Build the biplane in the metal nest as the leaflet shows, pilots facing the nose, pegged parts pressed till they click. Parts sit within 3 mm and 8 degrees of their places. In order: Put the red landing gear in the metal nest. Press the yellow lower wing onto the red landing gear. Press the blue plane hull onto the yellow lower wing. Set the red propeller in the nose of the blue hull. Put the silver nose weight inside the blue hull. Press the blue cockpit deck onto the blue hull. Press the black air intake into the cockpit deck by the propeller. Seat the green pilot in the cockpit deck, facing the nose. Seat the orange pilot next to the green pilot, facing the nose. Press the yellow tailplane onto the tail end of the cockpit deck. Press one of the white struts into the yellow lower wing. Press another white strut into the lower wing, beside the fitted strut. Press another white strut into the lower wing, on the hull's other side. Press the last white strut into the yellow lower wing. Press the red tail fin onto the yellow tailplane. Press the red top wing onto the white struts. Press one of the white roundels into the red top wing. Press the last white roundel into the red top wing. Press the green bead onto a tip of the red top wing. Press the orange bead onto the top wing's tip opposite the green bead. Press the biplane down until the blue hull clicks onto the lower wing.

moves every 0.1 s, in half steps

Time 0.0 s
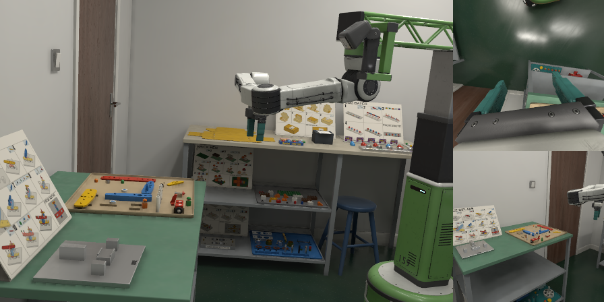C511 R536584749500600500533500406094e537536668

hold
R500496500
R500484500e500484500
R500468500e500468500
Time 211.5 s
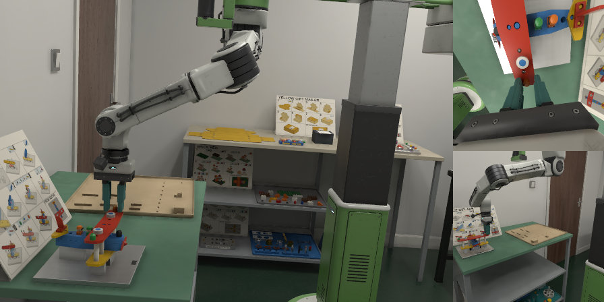C511 R436604552500600500400500500025e507506545

R501472484
R504476468
R505486442
R506494426501500502500e512498499
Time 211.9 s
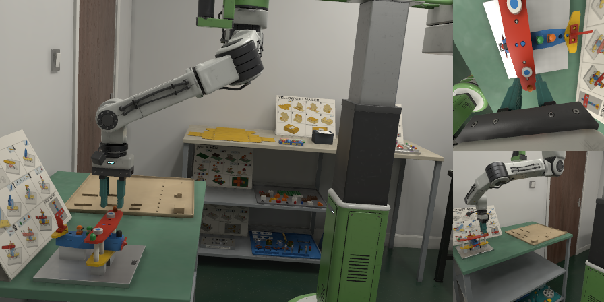C511 R436600543500600500400500500035e510504544

R506500419
R507500421
R504500440
R503500460
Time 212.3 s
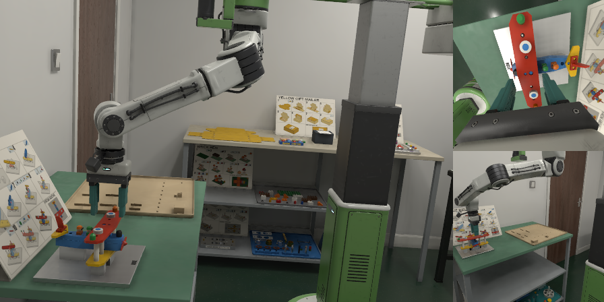C511 R437600529500600500400500500056e510506544

R502500482
R501500494
hold
hold
R500514500
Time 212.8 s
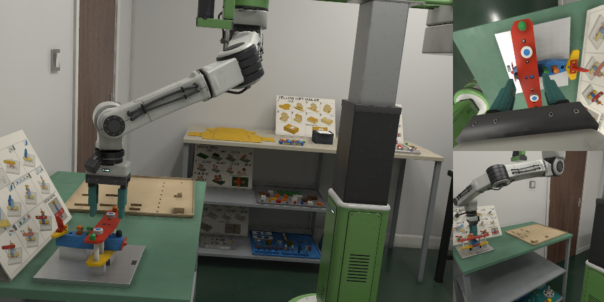C511 R438600527500600500400500500056e510506544

R503528500500502500500
R501532502500504500500
R500526500
R500516500
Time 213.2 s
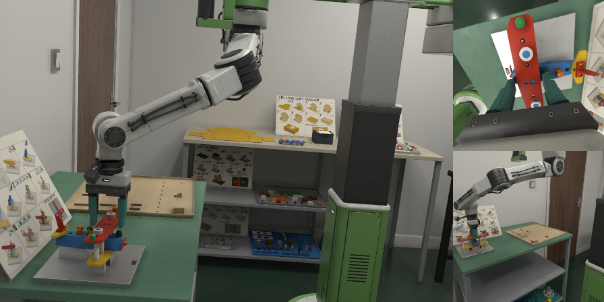C511 R438607527500600500400500502056e509510545

R500506500
Re500494500
R500500500500500500460
R500498500500500500460
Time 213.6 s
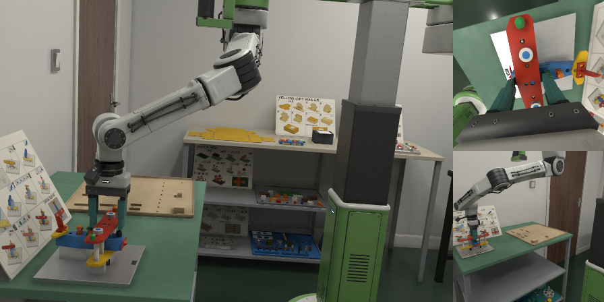C511 R438607527500600500400500501056e509510545

R501500502500500500460
hold
R502498499500500500460
R502498499500500500490
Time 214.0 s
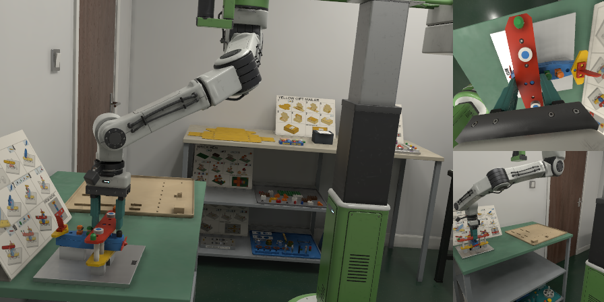C511 R438607527500600500400500502047e509510545

R500498500500500500490
R500498500500498500490
R501498502500494500500
R501496502
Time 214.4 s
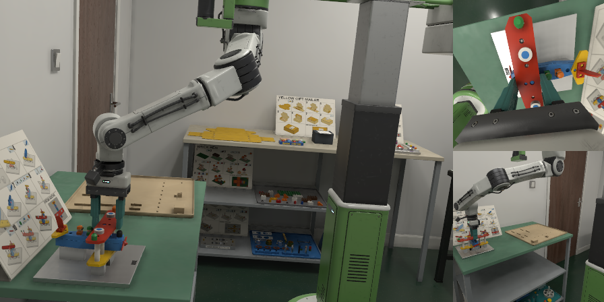C511 R438607528500600500400500499046e509510545

R500492500
R500492500
hold
hold
hold
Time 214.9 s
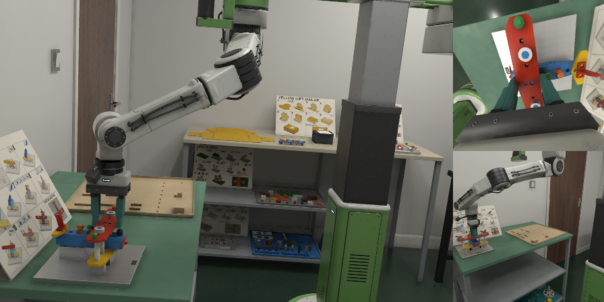C511 R438606528500600500400500499046e509510545

R500502500
R500506500500500500510
R500506500
hold
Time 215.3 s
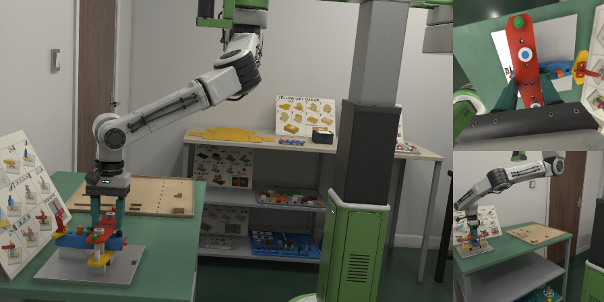C511 R438607527500600500400500499046e509510545

hold
hold
hold
R501498502
